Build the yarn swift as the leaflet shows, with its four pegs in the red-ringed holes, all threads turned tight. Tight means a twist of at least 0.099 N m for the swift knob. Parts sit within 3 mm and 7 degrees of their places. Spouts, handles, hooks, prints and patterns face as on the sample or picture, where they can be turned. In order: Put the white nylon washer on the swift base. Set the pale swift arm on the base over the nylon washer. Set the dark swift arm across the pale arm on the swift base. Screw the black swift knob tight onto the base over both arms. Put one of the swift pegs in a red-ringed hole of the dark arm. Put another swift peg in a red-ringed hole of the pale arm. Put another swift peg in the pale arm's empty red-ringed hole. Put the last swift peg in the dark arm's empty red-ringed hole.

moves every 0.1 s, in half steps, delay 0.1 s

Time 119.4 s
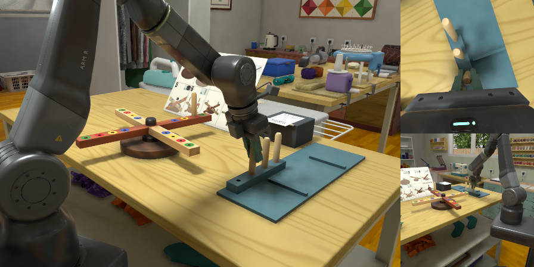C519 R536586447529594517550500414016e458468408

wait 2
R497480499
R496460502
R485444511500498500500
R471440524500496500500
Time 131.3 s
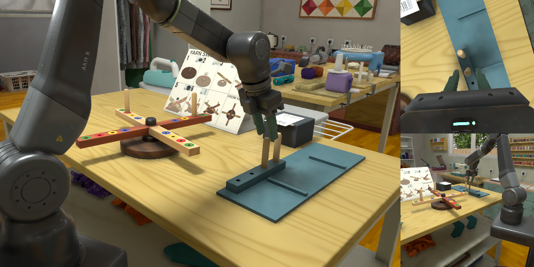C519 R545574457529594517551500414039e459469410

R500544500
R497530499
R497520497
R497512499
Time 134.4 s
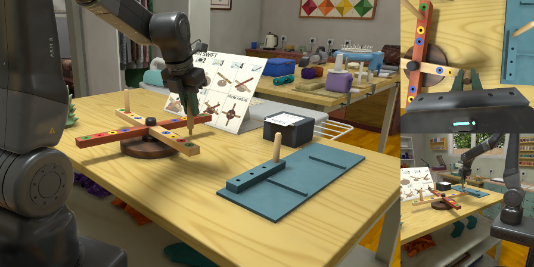C519 R493564473521594527580499440016e432460396

R485512505
hold
hold
hold
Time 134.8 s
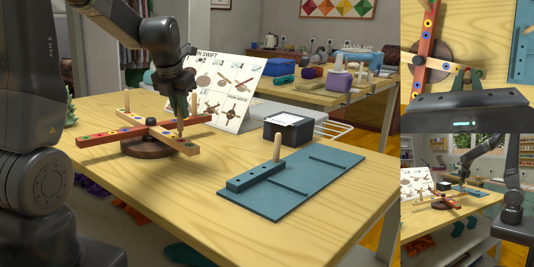C519 R488566474520594527581500442016e431460396

hold
hold
R502500499
hold
hold
R499500498
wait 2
R500504500
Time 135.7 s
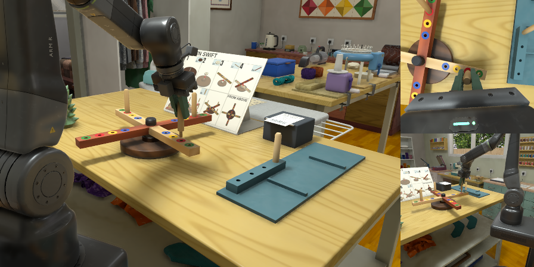C519 R489567474520594527581500442016e432460396

R500508500
R500510500
R500512500
R499512498
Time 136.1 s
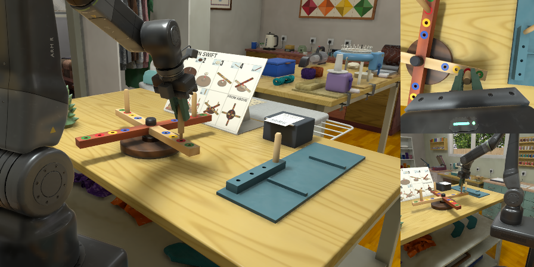C519 R489569475520594527581500442016e432461397

R499510498
R499510498
R499510498
R500510500
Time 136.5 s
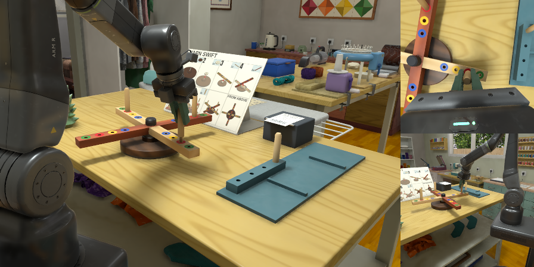C519 R489571474520594527581500442016e433461399

R500510500
R499512498
R499512498
R499514498
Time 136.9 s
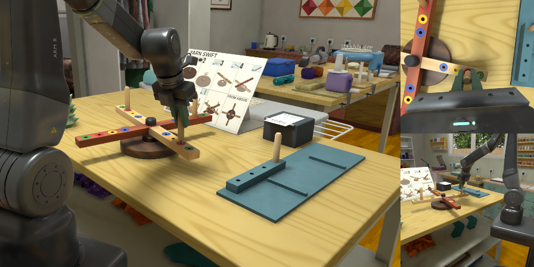C519 R489573475520594528581500442016e433461400

R499516498
R499516498
R499516498
R499516498
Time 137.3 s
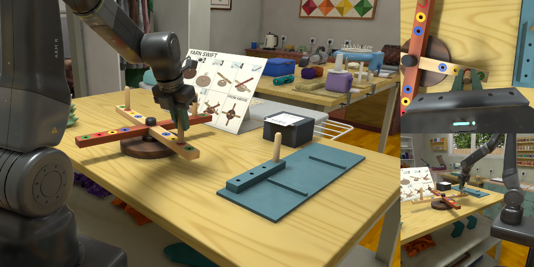C519 R489575475520594528581500442016e434461402

R500516500
R499516498
R500500500500500500500
R500498500
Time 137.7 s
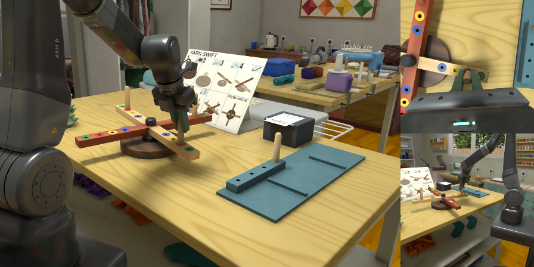C519 R489576475520594529581501442016e434462402

hold
hold
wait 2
R499496498
R499490498498500501520
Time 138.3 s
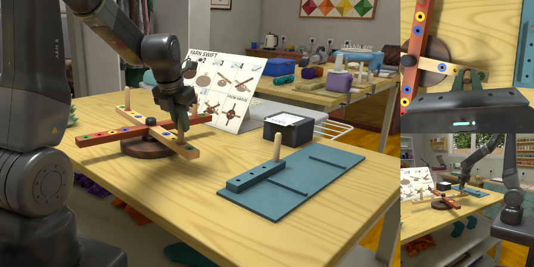C519 R489576475520594528581500442016e434462402

R500490500
hold
hold
R499500498
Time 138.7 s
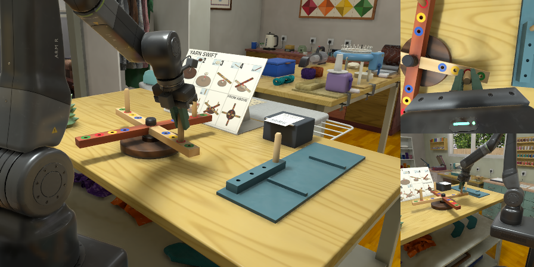C519 R489575475519594527581500442022e434461401

hold
hold
hold
R495476493
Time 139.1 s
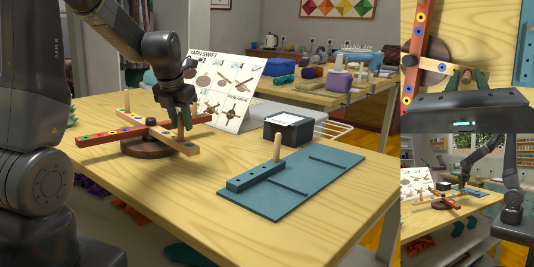C519 R489575475519594527581500442036e434461401

R493450488
R492430486502500499503
R497422488
R530430493500502500500
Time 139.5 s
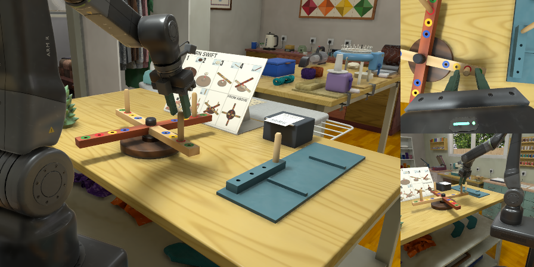C519 R487563472520594528581500442036e430460394

R566446497498506501500
R593466498498506501500
R605482495500506500500
R610494493499508498500
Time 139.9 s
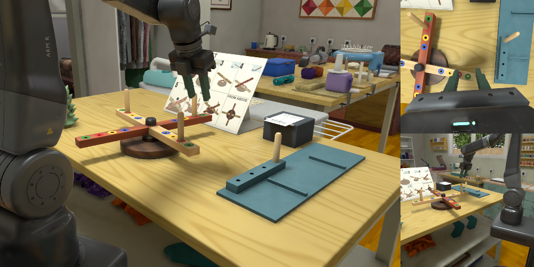C519 R503552472520594527579501439039e432460393

R610502491499510498500
R607510490500514500500
R605520486502520499500
R603530485501522497500
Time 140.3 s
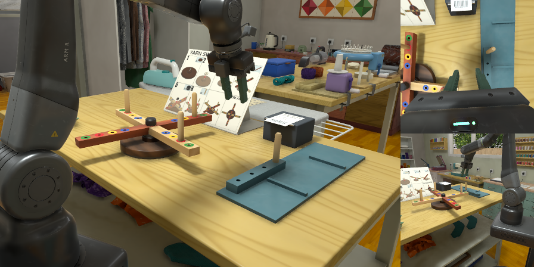C519 R527554470522594525573501432039e444463403

R598538483499522498500
R587550484499520498500
R574560485499516498500
R547554488499510498500
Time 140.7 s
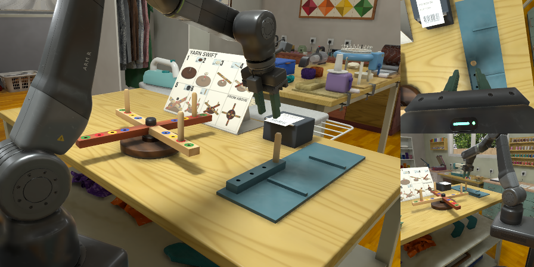C519 R548564466526594521562500421039e458469411

R521540493
R503520497
hold
hold
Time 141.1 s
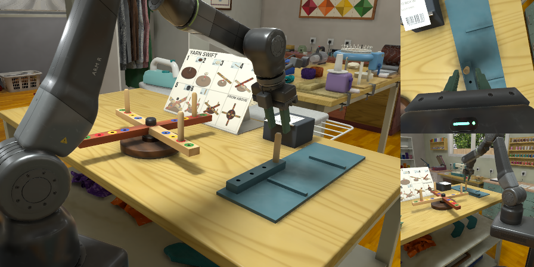C519 R554572465527594520560500420039e465473415

hold
hold
R497498499
hold
R495498498
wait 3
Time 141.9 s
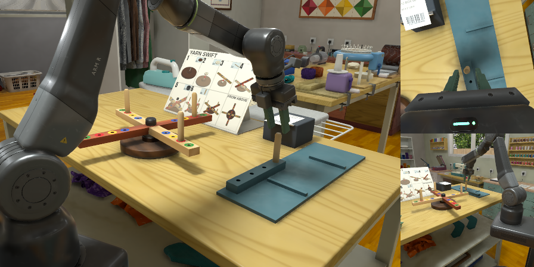C519 R553572465527594520560500420039e465472415

R504510505
R511524510
R509540509
R502548505
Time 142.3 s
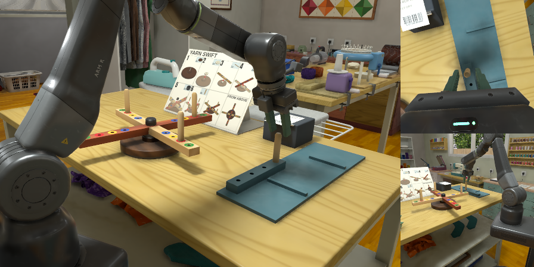C519 R555575467527594520560500420039e467474417

R498540501
R497530497
R497520497
R499512498
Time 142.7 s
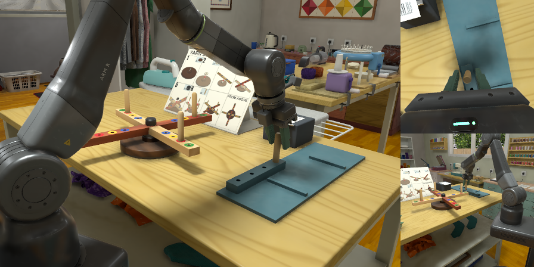C519 R555584467527594520560500420039e471477420

R497506499
hold
hold
R497498499502500499469
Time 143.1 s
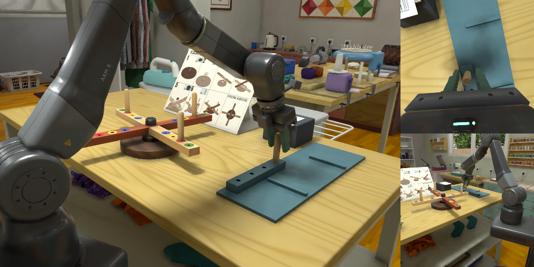C519 R555586467527594520560500420039e471478420

hold
R497498499500500500500
hold
hold
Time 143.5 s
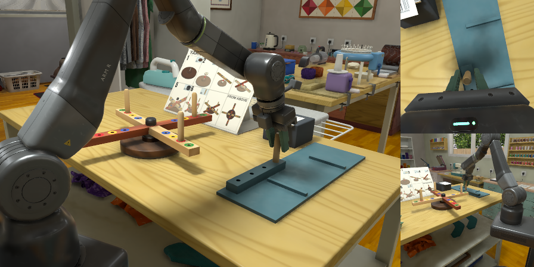C519 R555586467527594520560500420022e471478420

hold
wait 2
R497478499
R496460500
R485448505
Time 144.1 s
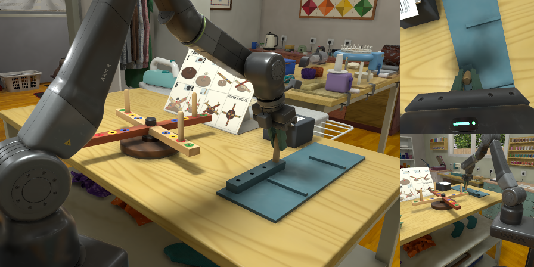C519 R555583467527594520560500420016e470476419

R471446513500498500500
R444452527500492500500
R419462536500486500500
R408470539500482500500
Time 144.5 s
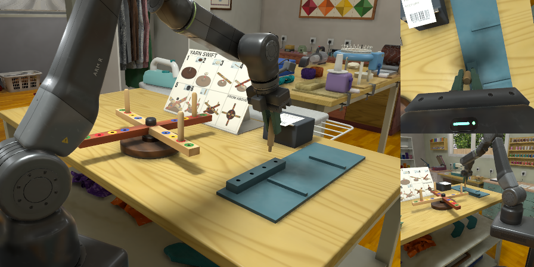C519 R549574470527594521562500421016e464473417

R402476536500478500500
R401482533500476500500
R399484529501476502500
R398486527501476502500
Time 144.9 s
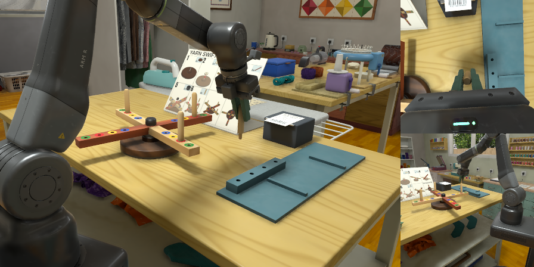C519 R528568479524594525573499432016e451467414

R399488525501474502500
R398490521500474500500
R398490517500476500500
R397490515501476502500
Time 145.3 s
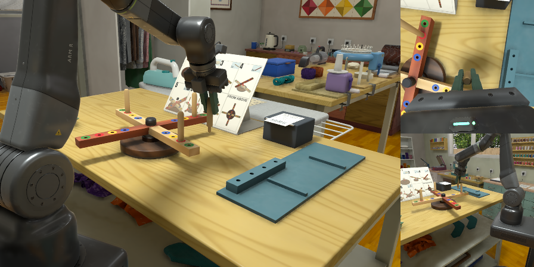C519 R506566485518594529585500447016e441464409

R396492513501476502500
R397492508500476500500
R396492507500476500500
R397494504501476502500
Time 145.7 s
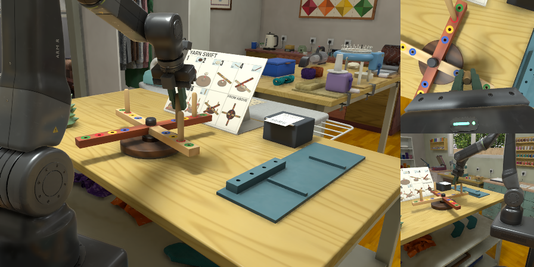C519 R483564488513594532593499464016e433461402

R396494502499474503500
R396496498499474503500
R395498494501476502500
R396498491500478500500
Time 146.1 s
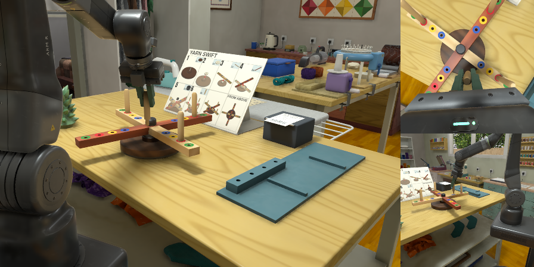C519 R460563488506594533598500482016e427460395

R399500488500478500500
R404504486501482502500
R412508484501488502500
R435514487
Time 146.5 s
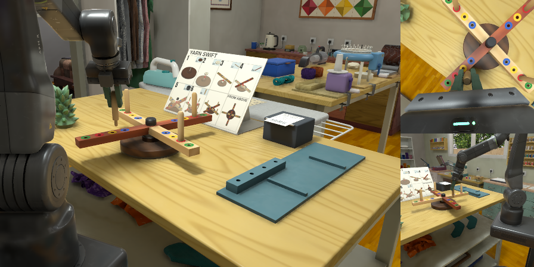C519 R437563486501594534600499498016e425459388

R461518491499498503500
R484512494
R497504499
hold
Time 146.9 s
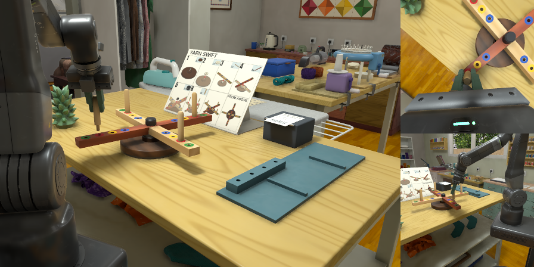C519 R427566484499594534600500501016e424459387

hold
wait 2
R502500499
R504500498
hold
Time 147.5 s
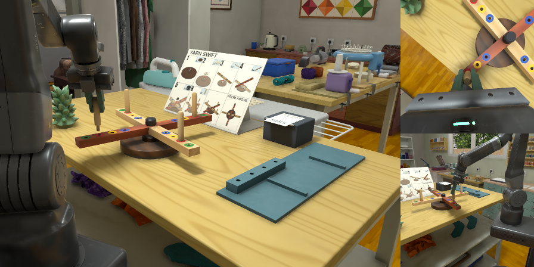C519 R427567484499594534600500501016e424459388

R502500499
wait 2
R500502500
R500506500
R502510499
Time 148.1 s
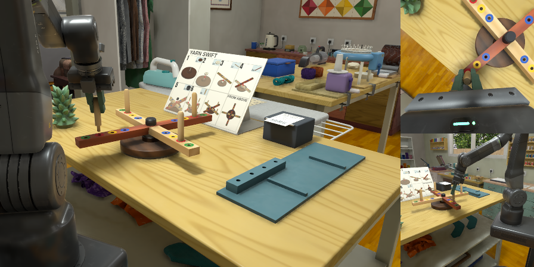C519 R428567484499594534600500501016e424459388

R502510499
R502510499
R501510497
R499512498
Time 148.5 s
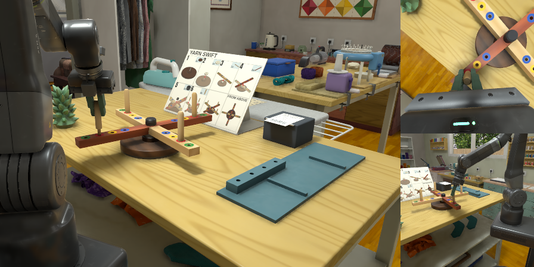C519 R428570484499594534600500501016e424460390

R500510500
R500510500
R502512499
R502512499
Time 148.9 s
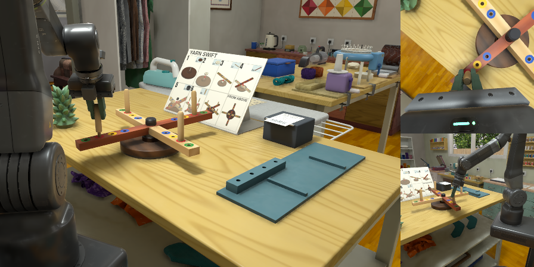C519 R428572484499594534600501501016e424460391

R502512499
R502514499
R502516499
R502516499
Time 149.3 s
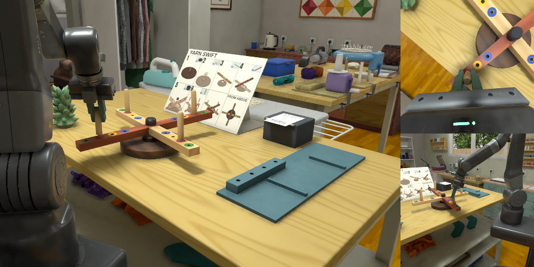C519 R428574484499594534600501501016e423460393

R502516499
R500516500
R500518500
R501518497
